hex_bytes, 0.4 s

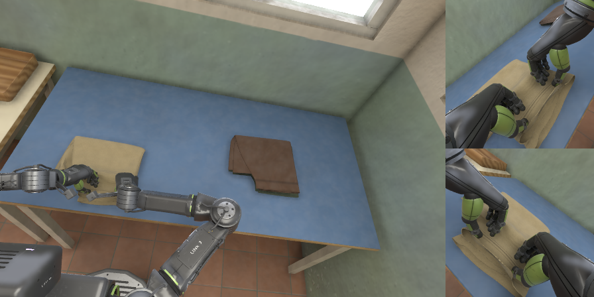R -210 963 434, -17 98 0, -19 -4 98, 14, tips 14 33 124, 21 61 126, 4 61 125, -13 62 122, -27 64 109. L -316 963 443, 17 99 -5, -46 4 -89, 15, tips 15 -32 125, 21 -61 126, 4 -62 125, -13 -62 121, -28 -64 109. Base. Camera 983, 15 81 57, 98 -18 0

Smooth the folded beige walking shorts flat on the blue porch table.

7E68717FE800800800D7E80C7F78108008008008008008008008008008008008007DA7A47FA800800800DA2800800800800800800800800800800800800800800800800800800
